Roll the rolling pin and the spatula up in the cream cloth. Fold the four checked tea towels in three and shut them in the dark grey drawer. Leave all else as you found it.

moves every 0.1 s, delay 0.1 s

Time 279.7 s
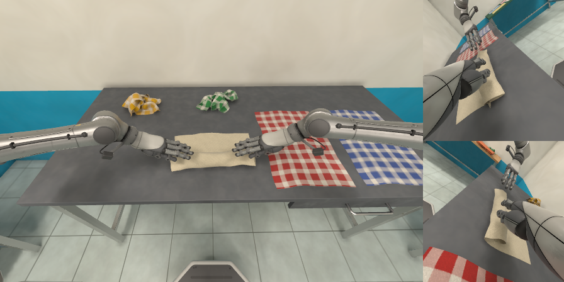C549 R550633348489599501401489507039t531605601i529655605m505666610r481656606e640555293 L454633344510599500401510490039t531395601i529345605m505335610r481344605e360562289 E500548

R500500499 L500500499
R500506500 L500506498
R500513500 L500513498
R500517500 L500517498
R500517501 L500518499
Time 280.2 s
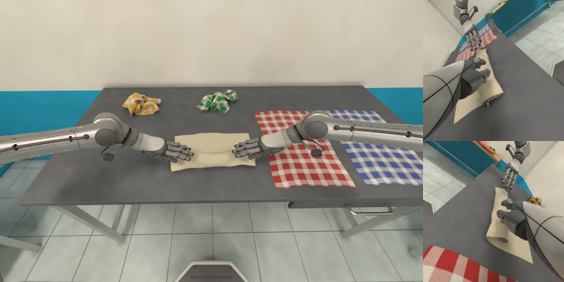C549 R550636348489599501401489508039t531605601i529655605m505666610r481656606e640557293 L454636344510599500401510490039t531395601i529345605m505335610r481344605e360564289 E500548

R500515501 L500515500
R500512501 L500512501
R500509502 L500509502
R500507503 L500506503
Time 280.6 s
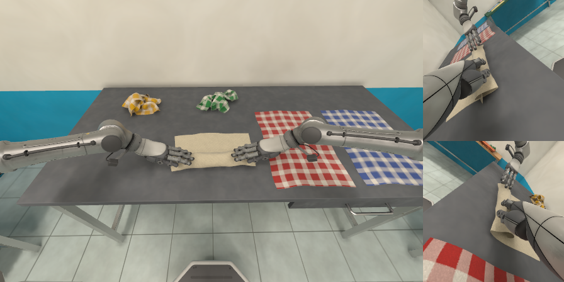C549 R550643349489599501401489508040t531605601i529655605m505667609r481656606e639561294 L454643344510599500401510490039t531395601i529345605m505334610r481344605e361568289 E500548

R499504505 L500503506
R500500508 L500500509
R500499512 L500499512e506501509
R499499514 L500499515e507500511
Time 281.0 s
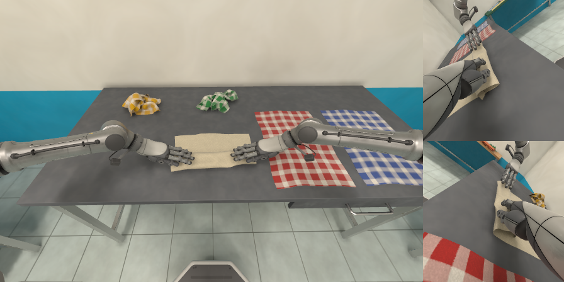C549 R550645352489599501401489508039t531605601i529655605m505666610r481656605e638563295 L454645347510599500401510490039t531395601i529345605m505334610r481344605e363570290 E500548

R500499516 L500500517
R500499518500500499500 L500500518
R500499518e489503513 L500500519m498502503
R500500517m499497503e490501512 L500500519m498503504
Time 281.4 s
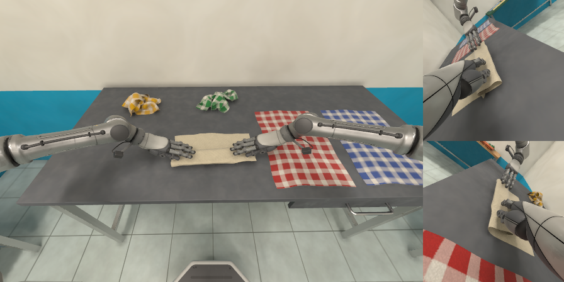C549 R549644359489599501401489507040t531605601i529655605m505668608r481656605e634565299 L454644355511599500401511490040t531395601i529345605m506332607r481344605e366570295 E500548

R500500516m499497503 L500500518
R500499517m500497503 L500500518m500504504
R500498518 L500499519m500502502
R499499519m501500500 L500498520m501499499
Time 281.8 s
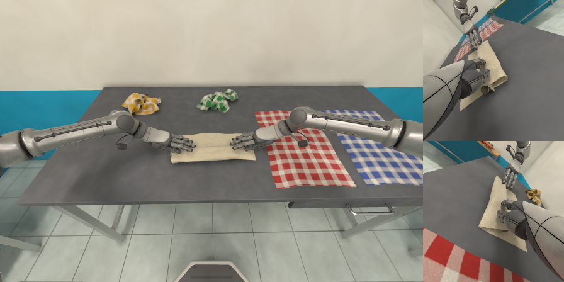C549 R550645366489599501401489507039t531605601i529655605m504665611r481656605e631566303 L454645363511599500401511490039t531395601i529345604m504335611r481344605e370572299 E500548

R499499518m500501499 L500499520
R499499516m500502499 L500499518
R500498513m500501499 L500499513
R500497508 L500498509
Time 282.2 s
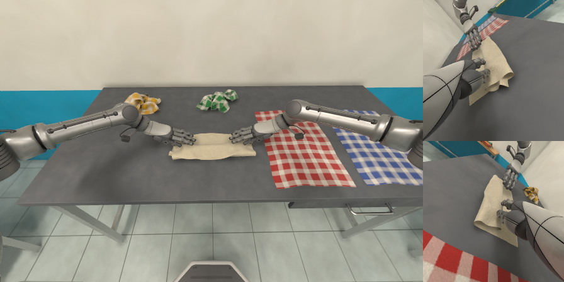C549 R549645375489599501401489507039t531605601i529655605m505666610r481656605e626568307 L453645372511599500401510490039t531395601i529345604m505334610r481344605e374573303 E500548

R500492505 L500492505501500500500
R500485502 L500485503e501491504
R500481501 L500480501
R500481500e500489503 L500481500
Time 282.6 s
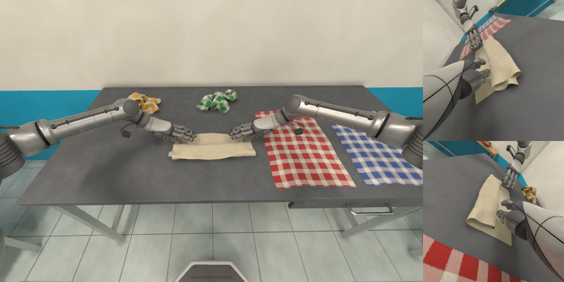C549 R549642377489599501401489507039t531605601i529655605m505665610r481656605e625567308 L454642375511599501401511490039t531395601i529345604m505334610r481344605e375572305 E500548

R500488499 L500488499
L500495499
R500499499
hold
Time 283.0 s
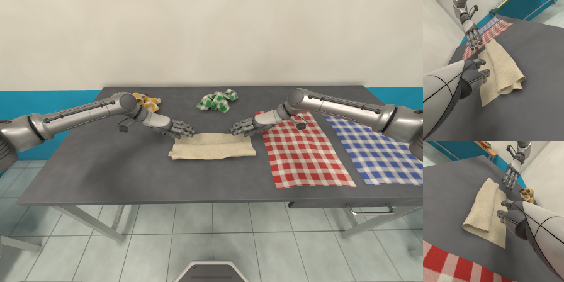C549 R549636378489599501401489507039t531605601i529655605m505665610r481656605e626563309 L453636375510599501401510490039t531395601i529345604m505334610r481344605e374569305 E500548

R500499497 L500499497
R500498488 L500498487
R500497478 L500497477
R501496470 L500496470
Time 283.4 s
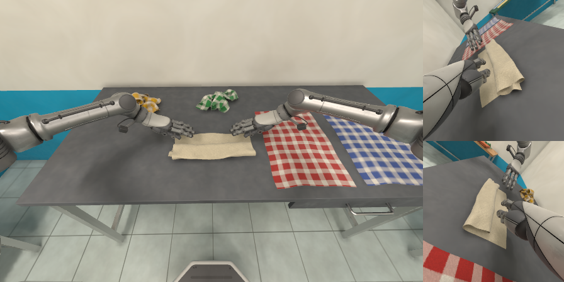C549 R549636376489599501401489507039t531605601i529655605m505665610r481656605e627563307 L453636373510599501401510490039t531395601i529345604m505334610r481344605e373568304 E500548

R500497468 L500496467
R500501471 L500501469
R500507475e508498491 L501507474e492498490
R500511480 L501511480
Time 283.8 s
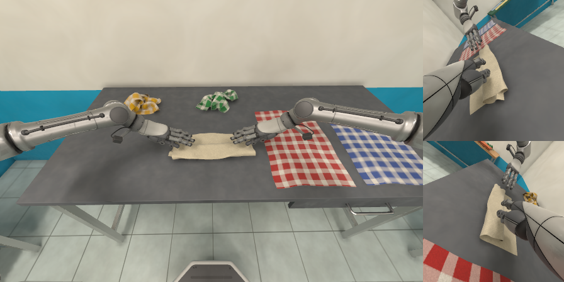C549 R549636364490599501401490507039t531605601i529655605m505665610r481656605e634560301 L453636361510599501401510490039t531395601i529345604m505334610r481344605e367567297 E500548

R500512486 L500513485
R500512493 L500513492
R500512498 L500511499
R500510502 L500509502
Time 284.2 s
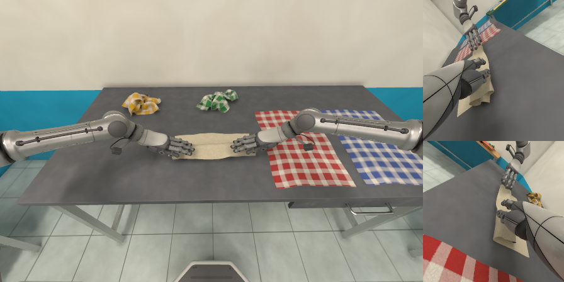C549 R549641358489599501401489508039t531605601i529655605m505665610r481656605e635561299 L454641354510599501401510490039t531395601i529345604m505334610r481344605e365568294 E500548

R500506504 L500507504
R500502506 L500503506
R500500508 L500500508
R500499512 L500499512
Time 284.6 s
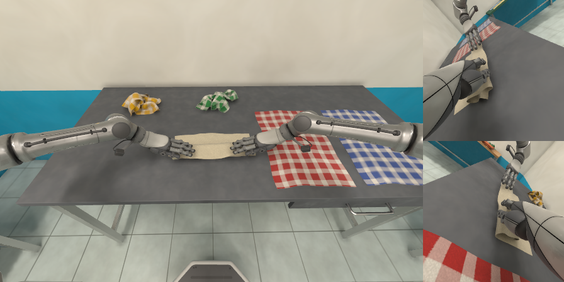C549 R549644360489599501401489507039t531605601i529655605m505665610r481656605e634564300 L454644356511599501401511490039t531395601i529345604m505334610r481344605e366570295 E500548

R499499514 L500499515
R499499516 L500499517
R500499518 L500499518
R500499518 L500499519
